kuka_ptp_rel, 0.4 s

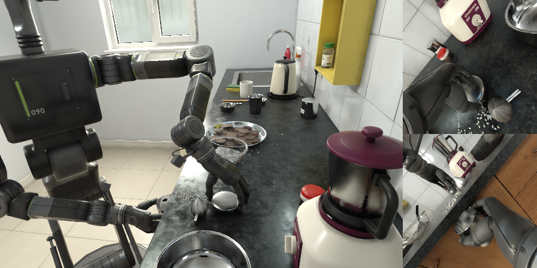R joints 11 1 -57 75 -137 -7 -126, 364 220 854, 3 100 -9, 100 -3 0, 68, tips 15 6 124, 21 88 125, 4 89 125, -12 89 121, -28 89 109. L joints 95 49 -119 98 -131 65 -82, 533 317 934, -1 2 -100, -85 -53 0, 72, tips 14 -2 124, 22 -89 125, 4 -89 125, -13 -82 121, -28 -84 109. Torso joints 368. Camera 980 -40 1410, -76 50 -42, 57 82 -6

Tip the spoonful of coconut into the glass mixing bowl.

R: GRIP(53.0)
L: PTP_REL {A1 -0.36, A2 2.26, A3 -0.55, A4 4.31, A5 -2.41, A6 1.22, A7 2.42}
L: GRIP(57.0)
